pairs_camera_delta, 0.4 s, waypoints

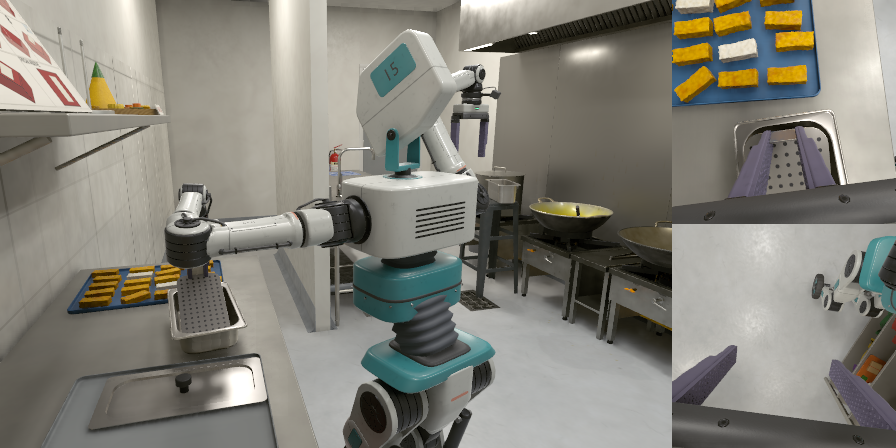R 450 -236 1533, 1 97 23, -82 14 -55, 128. L -398 140 1300, -13 83 55, 93 -9 35, 32. Base. Camera 555, -1 -97 -23

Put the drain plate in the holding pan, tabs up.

R: position x=+1 y=+1 z=+0 | L: position x=+0 y=+64 z=+20 rotation rx=-14.2 ry=+1.5 rz=-5.5 grip=-31 | base forward=+0 left=+0 turn_left=+0.0
